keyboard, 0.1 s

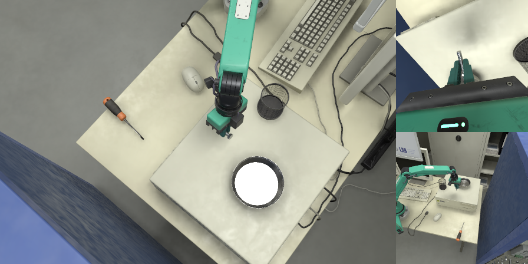R 51 1045 327, -4 98 -21, 69 18 70, 8. Camera 1289, -2 96 30, 100 2 0

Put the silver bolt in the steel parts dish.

> d15 r4 s15 k1 e1 l1 x8
